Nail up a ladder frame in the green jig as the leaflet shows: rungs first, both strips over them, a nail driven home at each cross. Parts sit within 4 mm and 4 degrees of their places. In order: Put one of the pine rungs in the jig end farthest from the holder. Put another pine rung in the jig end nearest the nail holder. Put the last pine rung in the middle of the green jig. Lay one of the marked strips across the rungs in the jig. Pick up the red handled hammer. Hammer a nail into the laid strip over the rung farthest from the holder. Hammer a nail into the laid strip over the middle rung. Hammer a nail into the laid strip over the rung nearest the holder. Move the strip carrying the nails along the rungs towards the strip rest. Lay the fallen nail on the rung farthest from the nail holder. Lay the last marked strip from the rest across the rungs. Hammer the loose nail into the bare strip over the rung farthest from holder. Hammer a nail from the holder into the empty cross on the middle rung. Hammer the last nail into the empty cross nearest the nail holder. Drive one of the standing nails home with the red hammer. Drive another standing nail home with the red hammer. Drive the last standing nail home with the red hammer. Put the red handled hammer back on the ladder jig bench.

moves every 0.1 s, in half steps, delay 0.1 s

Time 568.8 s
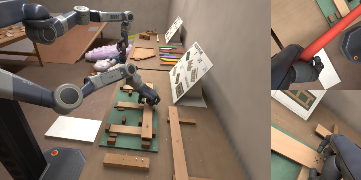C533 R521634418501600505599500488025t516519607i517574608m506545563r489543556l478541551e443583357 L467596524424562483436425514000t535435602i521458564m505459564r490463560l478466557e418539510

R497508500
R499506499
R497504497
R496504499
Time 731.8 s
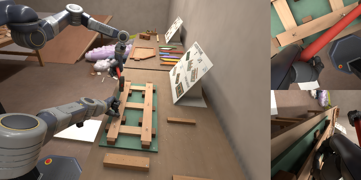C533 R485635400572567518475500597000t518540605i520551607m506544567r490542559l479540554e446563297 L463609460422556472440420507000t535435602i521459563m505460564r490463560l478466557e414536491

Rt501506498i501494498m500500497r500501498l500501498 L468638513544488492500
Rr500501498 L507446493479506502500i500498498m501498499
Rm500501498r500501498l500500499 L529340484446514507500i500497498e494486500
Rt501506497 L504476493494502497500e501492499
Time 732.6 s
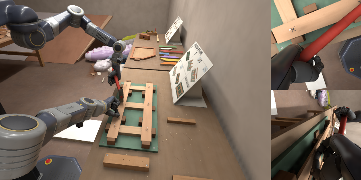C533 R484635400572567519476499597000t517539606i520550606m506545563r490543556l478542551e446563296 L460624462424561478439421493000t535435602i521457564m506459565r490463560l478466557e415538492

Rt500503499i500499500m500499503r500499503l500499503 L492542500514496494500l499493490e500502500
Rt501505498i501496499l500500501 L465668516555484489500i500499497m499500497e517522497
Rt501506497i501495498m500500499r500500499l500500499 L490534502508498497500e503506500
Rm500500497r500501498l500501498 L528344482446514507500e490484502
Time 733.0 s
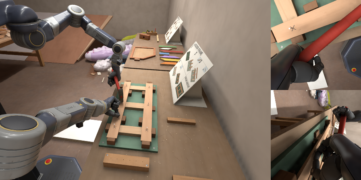C533 R485635400572567519476500597000t517540605i521550606m506544567r490542559l478540554e446564297 L458630462425564481438423487000t535435602i521458563m505460564r490464560l478466557e415538491

Rt501506498i499495498r500501498 L520390488466510504500r500493493l500493490e494488500
Rm500501498r499501498l500501499 L483588506531492491500m500499498e506512500
Rt501505498i500496498m500501498l500501499 L465660514551486490500e516524498
Rt501501499i501499499m500501499 L500490497494502500500e500500500
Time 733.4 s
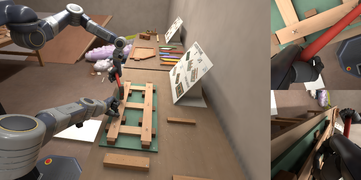C533 R484635400572567519475499597000t517540606i519550607m506545564r490543557l478542552e446564296 L459627462425563481438423488000t535435602i520458564m505460564r490463560l478466557e414536491

Rm500500502r500499501l501499501 L532322481439516511500e496482499
Ri501500500m500499503r500499502l501499502 L531330479442516508500m501499498e501484496
Rm500499504r500499503l501499502 L511424488472510501500i500500496
Rl501499502 Lr499493493
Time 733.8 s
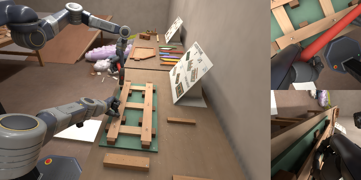C533 R485635400572567519476500597000t517539606i520551606m506544565r490542558l478541553e446563297 L463604459420553470442420515000t535435602i521457564m505460564r490463560l478466557e414535491

L500494497496500499500
Ri499500500m500500501r500500501
hold
Lm500499499
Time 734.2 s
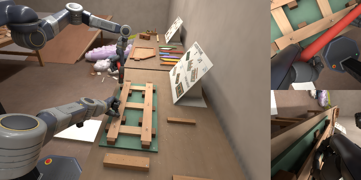C533 R485635400572567518476500597000t517539606i520551606m506544568r490542560l479540554e446563297 L463603459420552470442420516000t535435602i521458564m506460564r490463560l478466557e415535491

Rt500503499i500498500l500500501
Rt501505498i501496499m500500499r500500499l500500499 L497494500500500497500
Rt501506497i501495498m500500497r500501498l500501498 L496490499504498496500
Ri501495498r500501497 L496490499i500500496
Rm500500497l500501498 L496492499501498496500
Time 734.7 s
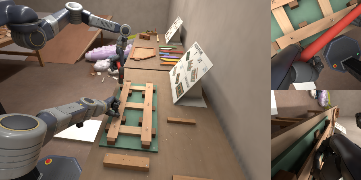C533 R485635400572567518476500597000t517540605i520550606m506544567r490542559l478540554e446563297 L463602459420553471442420513000t535435602i521458564m506460564r490463560l478466557e414533491

Rt501506498i500495498m500501498r500501498l500501498
Lm499499498
Rm500501499
Rr500500499
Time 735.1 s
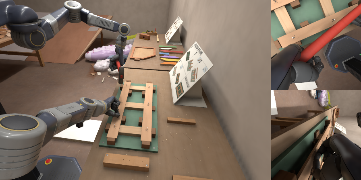C533 R484635400572567518476500597000t517540606i519550607m506545563r490543557l478542551e446563296 L463602459421555472441420511000t535435602i521458564m505460564r490463560l478466557e414532491

Rt501502500i500498500m500500499 L496514499501498496500
Ri500499500m500499502r500499501l501499501 L480602506534490491500i500500495e496510504
Rt501501499m500499503r500499503l501499502 L464696515566482486500e516518498
Rm500499504r500499503l501499503 L469642509546488486500m501498498l500493491
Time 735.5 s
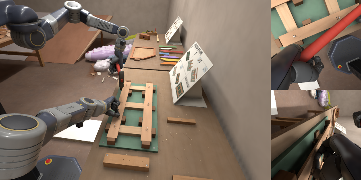C533 R484635400572567518476500597000t517539606i519550607m507545563r490543556l478542551e446563297 L461612460423559476439421499000t535435602i521458564m505460564r490463560l478466557e413533491

Rt501503498r500499503 L507456493483504498500
Rt501506498i501496499r500500501 L531324488441516510500e483482503
Rt501507497i501495498m500501499r500501498l500501499 L517408491469510504500i500499497m500499498e496486499
Rm500501498l500501498 L480594503532492492500e510510498
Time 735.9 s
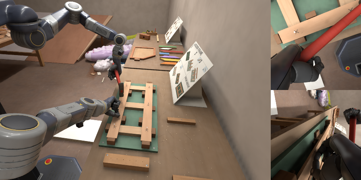C533 R484635400572567518475500597000t517539606i520550606m507544567r490542560l479540554e446563297 L461612460423559475439421500000t535435602i521459563m506459564r490463560l478466557e413533491

Rm500500497r500501497 L462674511558484489500l500493490e528524494
Rm500500497l500500498 L493530499508498497500i501498498e504502498
L525358488451512508500i501497498m500499498e479484505
L528350488451514508500m500500498e487486502
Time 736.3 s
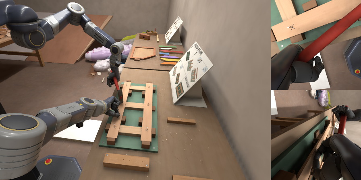C533 R484635400572567519475500597000t517540606i520550607m507544564r490543557l478541552e446563297 L458627461427566482436425485000t535436602i521459563m506459564r490463560l478466558e415534491

L496516499506500494500e500500500
Rt501505498m500501499r499501499l500501499 L464670512558484489500e525518494
Rt501501500i500499500m500501500r499500500l500501500 L476602505534490494500i500498498e517514497
Rt501501499m500500503r500499502l501499502 L515414490469508504500e485492505
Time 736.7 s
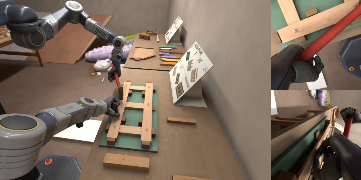C533 R484635400572567518476500597000t517540606i520550607m507545562r490543556l478542551e446563297 L458628462427566484436425483000t535435602i521459563m506460564r490463560l478466557e416534490

Rm500499504r500499503l501499503 L531322488441516510500i499498498e483482503
Rt500503499i500499500m500499504r500499503l501499503 L511442491480506500500l499493490e494492500
Rt501506497i501496498m500499502 L475624509542488491500e517514497
Rt501507497i501495498m500500499r500500499l500500499 L465662511554486490500i500499497e528524494
